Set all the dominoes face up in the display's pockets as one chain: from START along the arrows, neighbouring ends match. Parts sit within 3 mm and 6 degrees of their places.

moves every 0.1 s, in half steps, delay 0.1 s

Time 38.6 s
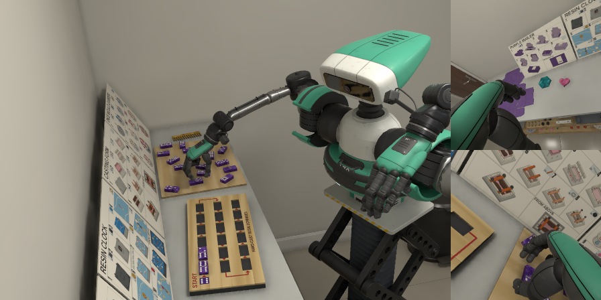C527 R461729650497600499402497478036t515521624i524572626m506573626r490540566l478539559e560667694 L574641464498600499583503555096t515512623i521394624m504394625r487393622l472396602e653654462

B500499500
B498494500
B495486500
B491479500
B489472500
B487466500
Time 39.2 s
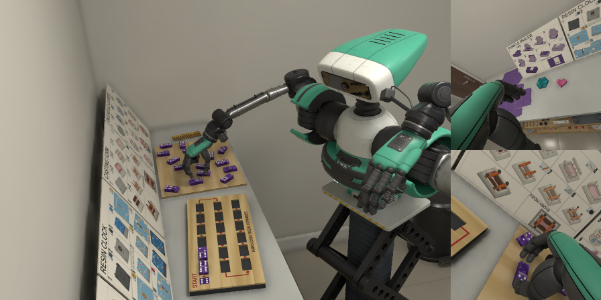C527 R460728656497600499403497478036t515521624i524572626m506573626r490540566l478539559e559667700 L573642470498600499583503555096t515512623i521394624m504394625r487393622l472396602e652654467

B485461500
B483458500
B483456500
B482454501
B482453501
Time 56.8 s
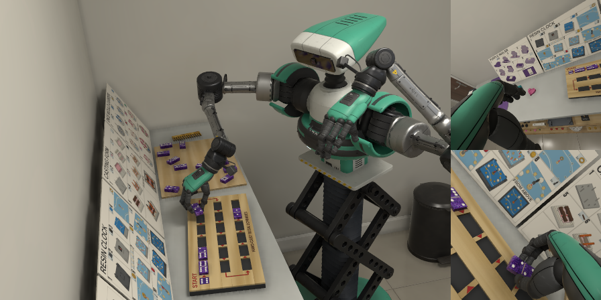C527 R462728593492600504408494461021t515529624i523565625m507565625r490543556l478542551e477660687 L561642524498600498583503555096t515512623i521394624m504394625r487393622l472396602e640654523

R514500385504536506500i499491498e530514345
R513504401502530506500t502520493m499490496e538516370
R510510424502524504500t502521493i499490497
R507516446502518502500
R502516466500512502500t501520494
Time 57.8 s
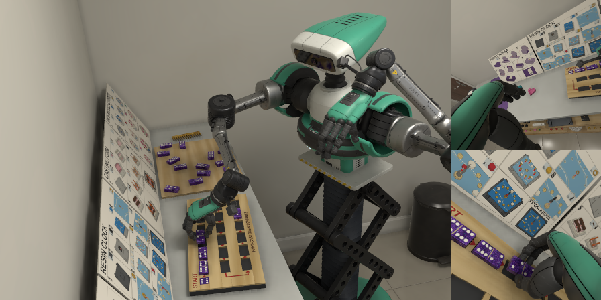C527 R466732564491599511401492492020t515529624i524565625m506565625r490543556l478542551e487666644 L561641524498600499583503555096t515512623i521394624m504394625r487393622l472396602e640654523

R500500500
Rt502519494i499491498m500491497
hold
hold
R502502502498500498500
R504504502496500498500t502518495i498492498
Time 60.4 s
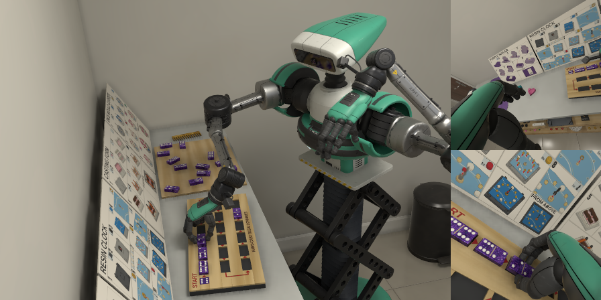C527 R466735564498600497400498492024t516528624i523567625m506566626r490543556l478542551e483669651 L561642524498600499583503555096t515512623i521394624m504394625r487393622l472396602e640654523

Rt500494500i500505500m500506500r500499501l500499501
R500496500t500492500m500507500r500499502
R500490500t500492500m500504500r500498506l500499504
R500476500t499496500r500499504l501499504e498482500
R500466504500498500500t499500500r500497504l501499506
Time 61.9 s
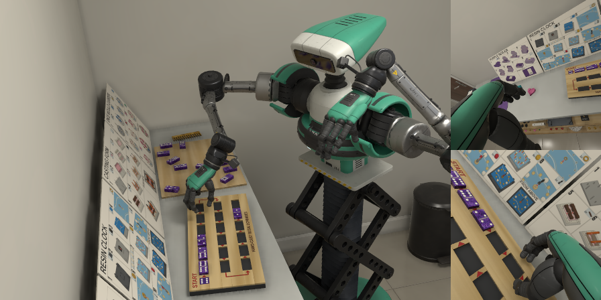C527 R465728601498600498415497447037t515521624i523572626m506573626r490540566l478539559e478662699 L561642524498600499583503555096t515512623i521394624m504394625r487393622l472396602e640655523

R498502628500452498500e583508652
R496498628500452498500
R496498626498454500500
R496498628498454500500
R494500628500454500500
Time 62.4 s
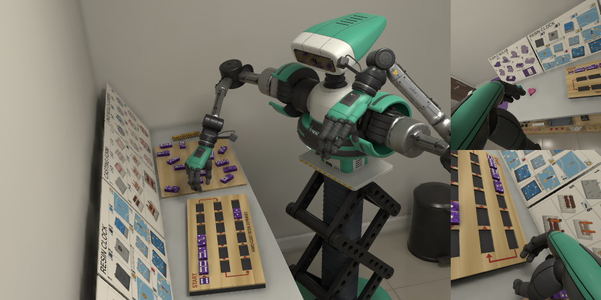C527 R465728634499600497444497417037t515521624i523572626m506573626r490540566l478539559e501665736 L561641524498600499583503555096t515512623i521394624m504394625r487393622l472396602e640654523

R492500626500454500500
R492508614500458498500
R495514600500464498500
R496518578500470498500e535514512
R495518558500478498500
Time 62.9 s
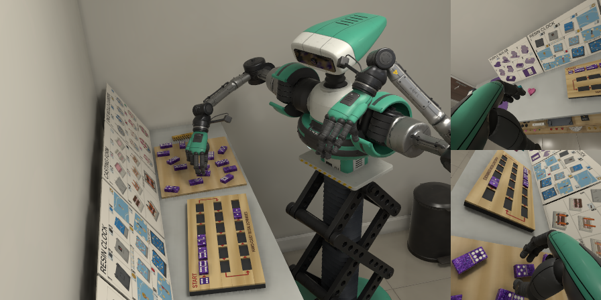C527 R464730664499600497478496402037t515521624i523572626m506573626r490540566l478539559e523668750 L561641524498600499583503555096t515512623i521394624m504394625r487393622l472396602e640654523

R496516536500486498500
R499516520502492498500
R500510510
R500506502
hold
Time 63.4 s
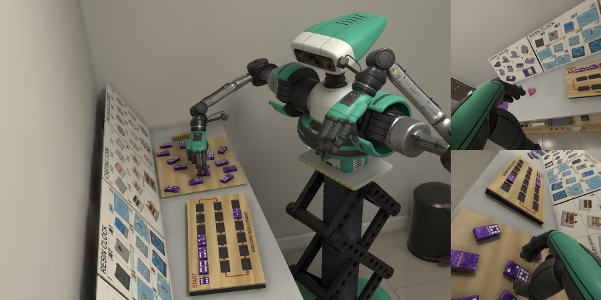C527 R464734673500600497490497401037t515521624i523572626m506573626r490540566l478539559e526670751 L561642524498600499583503555096t515512623i521394624m504394625r487393622l472396602e640654523

hold
hold
R496506502
R494514502
R496520502500502500500
R500520500
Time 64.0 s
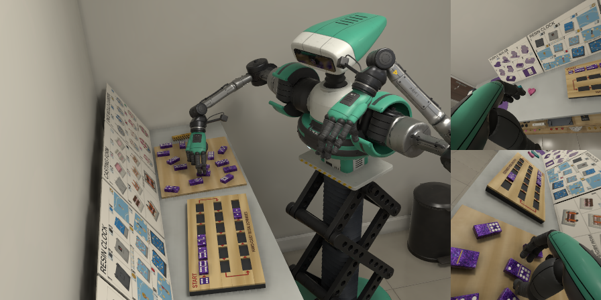C527 R463735673500600497490497401037t515521624i523572626m506573626r490540566l478539559e525670750 L561641524498600499583503555096t515512623i521394624m504394625r487393622l472396602e640654523

R500514500
R500508500
hold
hold
hold
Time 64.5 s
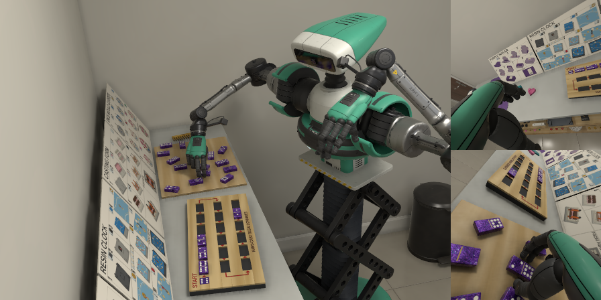C527 R463739673500600497489497401037t515521624i523572626m506573626r490540566l478539559e524670750 L561641524498600499583503555096t515512623i521394624m504394625r487393622l472396602e640654523

Rt500505501i500494500m500494500
R500500500t500510501
Rt500507500i500494500m500494500
Rt500506500i500494500m500494500
Rt501508498i500495499m500495499r500500499
Rt502518494i499492497m500492496r500500497l501500498
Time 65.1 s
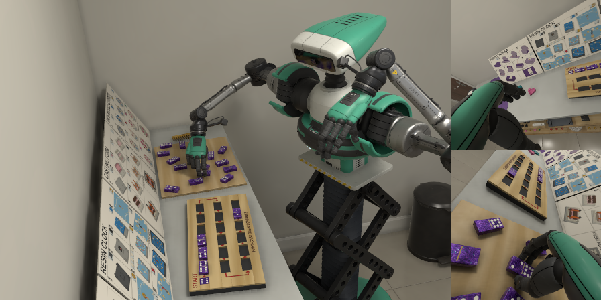C527 R463739673500600497489497401023t515527625i524565626m506566626r490540566l478539559e524670750 L561641524498600499583503555096t515512623i521394624m504394625r487393622l472396602e640654523

R502492500t503524491i499490496m499491495
R500476500t502519493i499492497m499492496r500500497l501500497
R500464492500504500500t502520494i499489498m499490497r500500497
R501462476500510500500t502522493i498487497m500488496r500500497l500500498
R502468454500518500500t502524492i498487496r500500497l500500498
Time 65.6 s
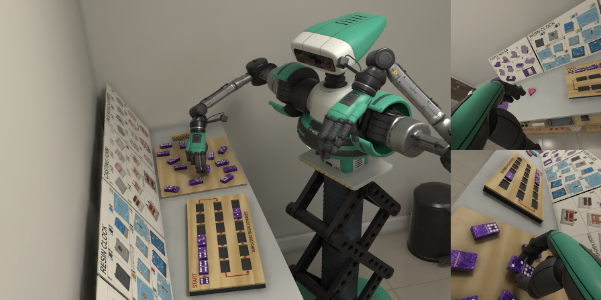C527 R463734672500600497487497401020t515530624i524565626m506565625r490540562l479540556e525669750 L561641524498600499583503555096t515512623i521394624m504394625r487393622l472396602e640654523

R502472428500528500500t502523493i498488496r500500497l500500498
R502478408502538502500t502520494i499490497m499491497l500501498
R503486394502544502500t502519494i499491497r500501498l500501498
R505492388500548502500t501517495i499492498m500492497r500501498l500501498
R506496386500548504500t501516495m500493497l500501498
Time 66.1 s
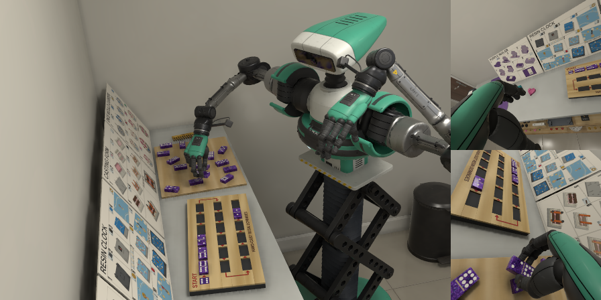C527 R463728651498600498458498409021t515529624i524565625m506565625r490540558l479541553e516666747 L561641524498600499583503555096t515512623i521394624m504394625r487393622l472396602e640654523

R504500384500550504500t501515496i499492498r500501499
R502500380502552506500l500501499e385484394
R502500376502554506500t501514496i499493498r499501499e384480364
R500498374504554508500m500493498r499501499e394478337
R500498372504554508500r499501499e415488322
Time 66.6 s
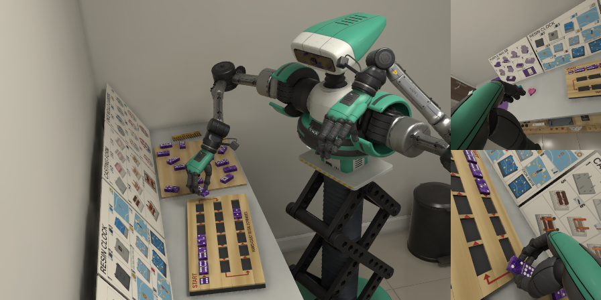C527 R464728621495600500423496436021t515529624i524565626m506565625r490542556l478542551e490663724 L561641525498600498583503555096t515512623i521394624m504394625r487393622l472396602e640654523

R500498372506556510500r500502499e437498311
R502498374506554508500e465504308
R505506388506548508500e491510323
R503504404506540506500e509510350
R502514428506532506500
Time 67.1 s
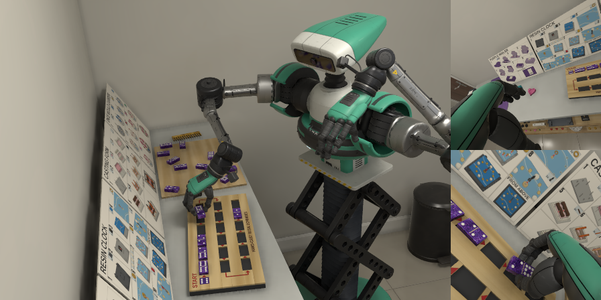C527 R464728590491599507403493476021t515529624i524565626m507565626r490543556l478542551e476662678 L561641524498600499583503555096t515512623i521394624m504394625r487393622l472396602e640654523

R501516448504524504500
R500516468502514502500t502513496
R499512482500506502500
R500508494500502502500
hold
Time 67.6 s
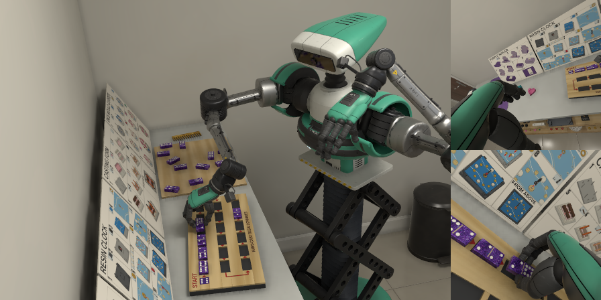C527 R465732580491599511401492491021t515529624i524565626m507565626r490543555l478542551e480666659 L561642524498600499583503555096t515512623i521394624m504394625r487393622l472396602e640654523

R500502500t501516496i499492498m499493497
hold
hold
hold
R502502504496500500500t501515496
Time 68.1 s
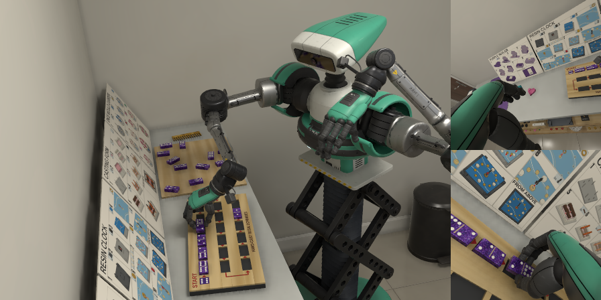C527 R465733579491599511401492491021t515529624i524565626m506565625r490543556l478542551e480667658 L561642524498600499583503555096t515512623i521394624m504394625r487393622l472396602e640654523

R504506504492502502500
R502508504
R500508502t501514496
R500506500i499493498m500494498
R502504498
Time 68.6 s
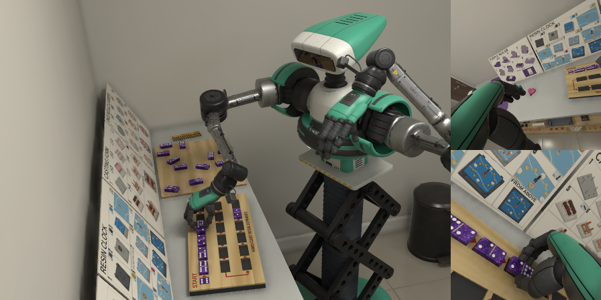C527 R465735580490599507401491493021t515529624i524565626m506565625r490543555l478542551e480668660 L561641524498600499583503555096t515512623i521394624m504394625r487393622l472396602e640654523

R502502500494498496500
R500504502488498491500
R498504506484500491500
R498506506484500491500
hold
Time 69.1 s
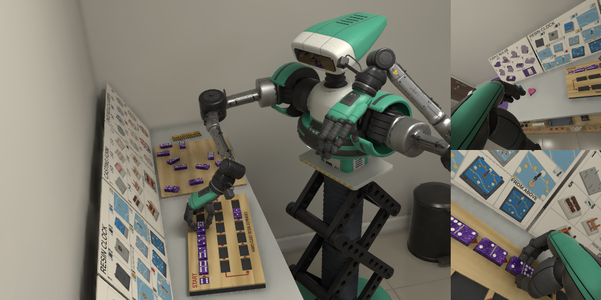C527 R465735580495600499400495493021t515529624i524565626m506565626r490543555l478542551e479669663 L561641524498600499583503555096t515512623i521394624m504394625r487393622l472396602e640654523

hold
hold
R500502500t501511497i499494498m500494498
Rt500504499i500498499m500498499
Rt500499500i500501500m500501500
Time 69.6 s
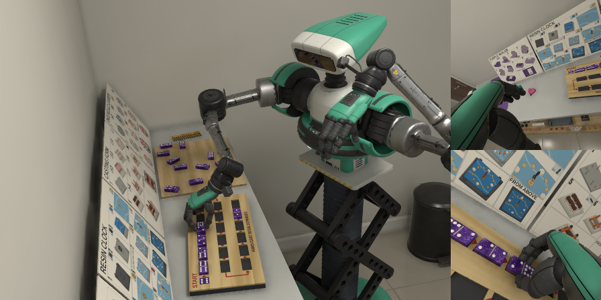C527 R465735580496600496400496492021t515529624i524565625m506565626r490543555l478542551e478669666 L561642524498600499583503555096t515512623i521394624m504394625r487393622l472396602e640654523

Rt500499500i500501500m500501500
Rt500498500i500502500m500502500
R502500500t500497500i500502500m500502500
R502498500t500493500i500506500m500505500r500499501l500499501
R500492500t500491500i500505500r500499502l500500503e498488502
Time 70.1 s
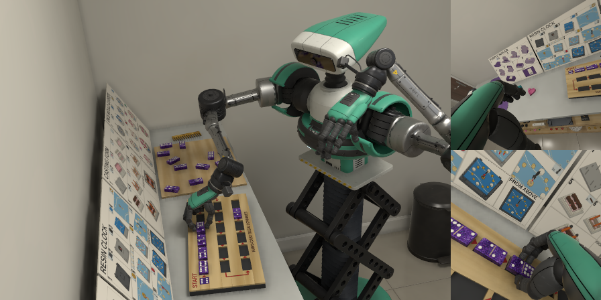C527 R465735580496600496400496492026t515527624i524568626m506569626r490543556l478542551e478669666 L561642524498600499583503555096t515512623i521394624m504394625r487393622l472396602e640654523

R500478500t500492500r500498506l500499504
R498466502t500498500i500501500m500501499r500499504l501497504
R495464516500504500500t500501500r500498507l501498505
R490472536500510500500r500499505l500500503
R483484559500516500500l500500503
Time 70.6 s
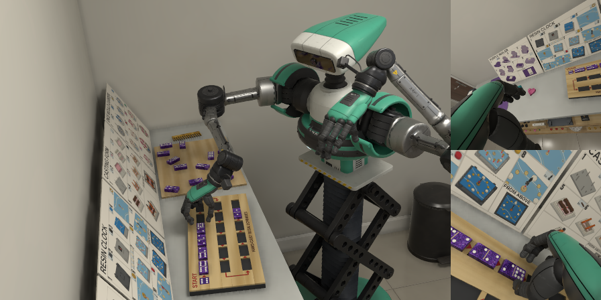C527 R465729582496600496400496494037t515520624i524573626m506572625r490540563l478539557e478666667 L561641524498600499583503555096t515512623i521394624m504394625r487393622l472396602e640654523

R476494581500520500500r500500502e493492562
R471500605500526498500e496492576
R466500618502532498500l501500501e500496588
R466500624502534498500e506498592
R466500624502532500500e511502597
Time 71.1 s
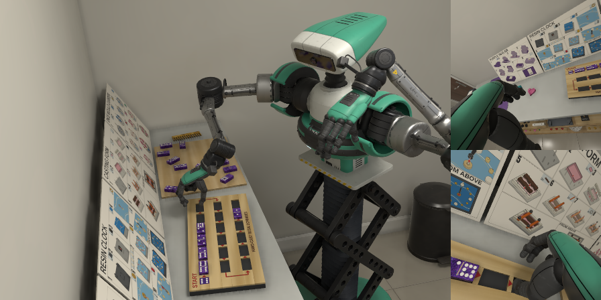C527 R458728606496600497401496516036t515521624i524573626m506572625r490540566l479539559e476664685 L561642524498600499583503555096t515512623i521394624m504394625r487393622l472396602e640654523

R464498624502532500500e517498595
R464502626502532498500e524496589
R464500626502532498500
R464498624502534500500
R464500624502534500500
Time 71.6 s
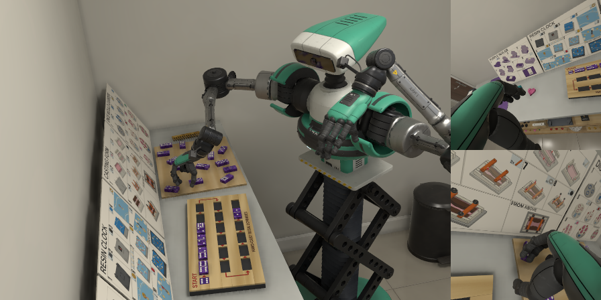C527 R448728639496600499410497543036t515521624i524573626m506572625r490540566l479539560e482664709 L561641524498600499583503555096t515512623i521394624m504394625r487393622l472396602e640654523

R464500624502532498500
R464500624502532498500
R464500624502532500500
R464500624502532500500
R464500624500532500500
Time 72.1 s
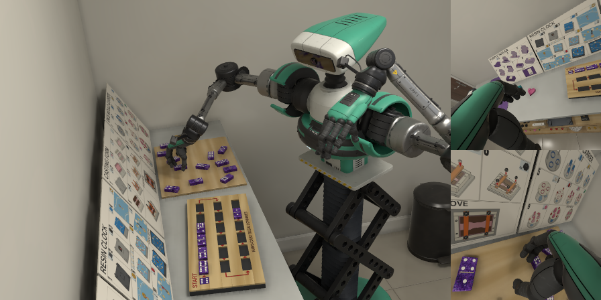C527 R439728671496600501426497567036t515521624i524573626m506572625r490540566l479539560e493665729 L561641524498600499583503555096t515512623i521394624m504394625r487393622l472396602e640654523

R462500622500534500500
R464500624502534500500
R464500624502532500500
R462498624502532500500
R464500624502532500500
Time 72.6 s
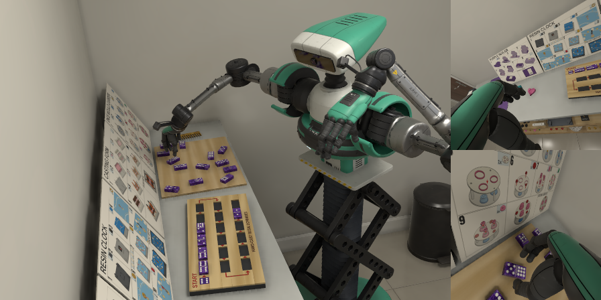C527 R430728704498600502448497586036t515521624i524573626m506572625r490540566l479539560e504665739 L561641524498600499583503555096t515512623i521394624m504394625r487393622l472396602e640654523

R464500622502532500500
R467506611500528500500
R471512595500524500500
R478516573502520500500
R485516553502514500500
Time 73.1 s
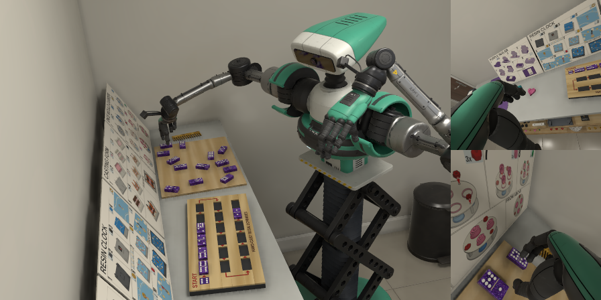C527 R422730732499600502472498596036t515521624i524573626m506572625r490540566l479539560e506665741 L561641524498600499583503555096t515512623i521394624m504394625r487393622l472396602e640654523

R490516534502508500500
R495514518502506500500
R498508506
R500504502
hold
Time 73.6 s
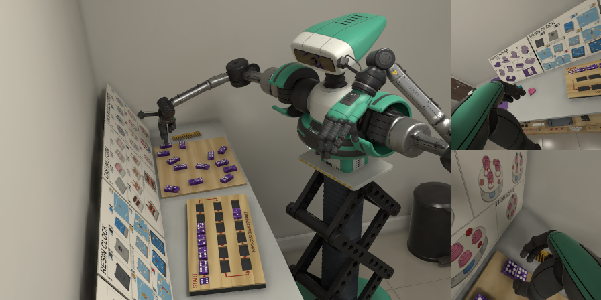C527 R420733738500600503478497597036t515521624i524573626m506572625r490540566l479539560e504665739 L561641524498600499583503555096t515512623i521394624m504394625r487393622l472396602e640654523

R500500500
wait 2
R498508498
R498516498
R500522500
R500522500
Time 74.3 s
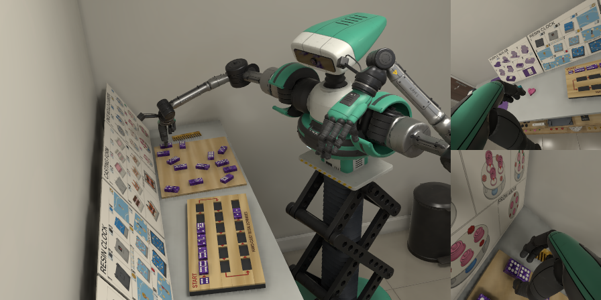C527 R420735738500600503478497597036t515521624i524573626m506572625r490540566l479539560e504665739 L561641524498600499583503555096t515512623i521394624m504394625r487393622l472396602e640654523

R500518500
R500510500
hold
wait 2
Rt500505500i500494500m500495500
Rt500510500m500490500
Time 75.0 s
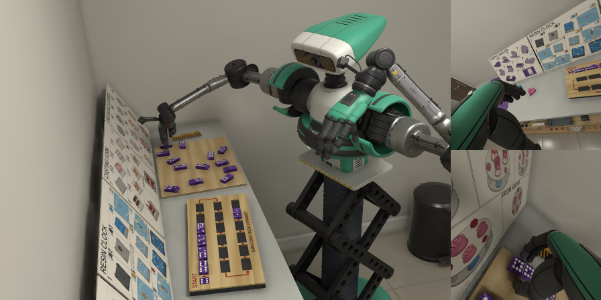C527 R420738738500600503478497597036t515521624i524573626m506572625r490540566l479539560e503666738 L561641524498600499583503555096t515512623i521394624m504394625r487393622l472396602e640654523

Ri500494499m500496500
Rt500503500i500494500m500495500
Rt500504499i499496499m500497499
Rt501517494i498491497m499490496r500500498l500500498
Rt503530488i498487495m499486493r500500497
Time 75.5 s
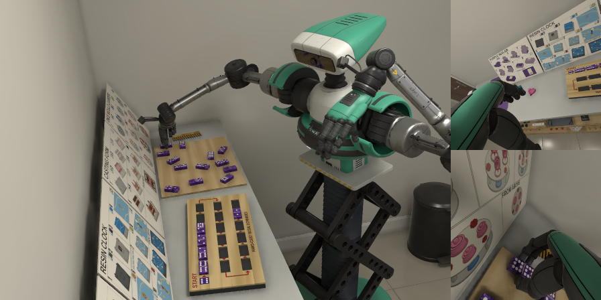C527 R420738738500600503478497597023t515527624i524565626m507565625r490540566l479539560e503666738 L561641524498600499583503555096t515512623i521394624m504394625r487393622l472396602e640654523

Rm499487494l501500497
R500490500i499486496m499486494r500500497
R500474500r500500497l501501497
R502464490498496502500t502527490i498486496
R507464474498492500500t502524491i498487496m500487495r500500497l500500498
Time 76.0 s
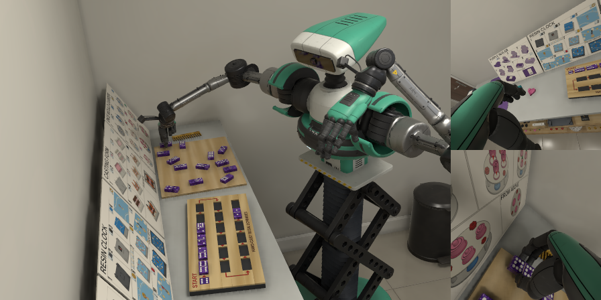C527 R420736738500600503478497597020t515530624i524565625m505564625r490540562l479540556e503666739 L561641524498600499583503555096t515512623i521394624m504394625r487393622l472396602e640654523

R514468453500486500500t502523492i498488496m500488495r500500497l500500498
R521470431500480500500t502521493i499489497m500489496l500500498
R528478409500474500500t501520493r500501498l500501498
R535488392500470498500i499490497m500490496l500501498
R538494380500466498500t501519494r499501498
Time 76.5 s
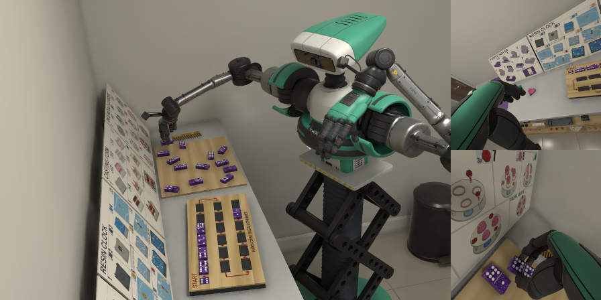C527 R424728725498600503464497593020t515529624i524565625m506565625r490540558l479540553e507664741 L561641524498600499583503555096t515512623i521394624m504394625r487393622l472396602e640654523

R538498376500464498500t501518494i498491497r499501499l500501499
R538500376500464498500t501517495m500490497
R540500376500464498500r500502499
R540500378502466498500t502519494m499490496
R538500376502466498500
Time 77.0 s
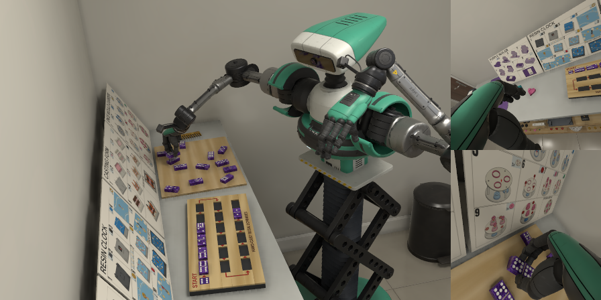C527 R433728693498600504437496578021t515529624i523565625m507564625r490542557l478542551e502665738 L561641524498600499583503555096t515512623i521394624m504394625r487393622l472396602e640654523

R538500376502464498500e454504454
R538500378502464498500e454504450
R538498378502464498500t502521493i499490497e453502442
R540500378502464498500e453506436
R538498376502464500500m500490496e454506426
